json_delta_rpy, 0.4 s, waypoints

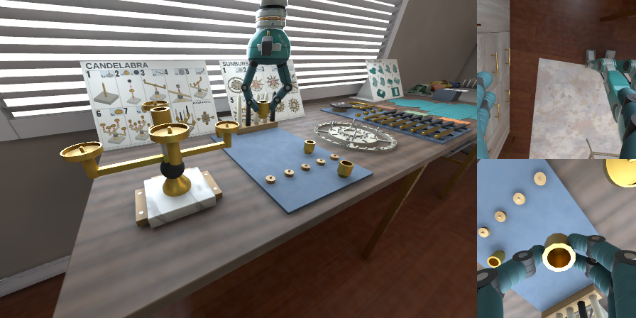R 509 -346 177, 0 0 -100, 67 74 0, 21, tips 0 -19 144, 12 19 146, -12 19 146. L 221 468 396, 0 0 -100, 0 -100 0, 126, tips 0 75 145, 12 -74 147, -12 -74 147. Base. Head -34 30. Camera 182 -51 276, 72 -48 -50, -56 -83 0

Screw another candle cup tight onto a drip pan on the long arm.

{"right": {"position": {"x": 7.8, "y": 132.8, "z": 48.5}, "rotation": {"roll": -0.2, "pitch": -0.2, "yaw": 25.7}, "grip": 0.05, "thumb": {"thumb_x": 0.0, "thumb_y": 28.1, "thumb_z": -14.3}, "index": {"index_x": 0.0, "index_y": -24.0, "index_z": -9.9}, "middle": {"middle_x": 0.0, "middle_y": -24.0, "middle_z": -9.9}}, "left": {"position": {"x": 0.0, "y": 0.1, "z": 0.0}}, "base": {"forward": 0.0, "left": -0.2, "turn_left": 0.0}}
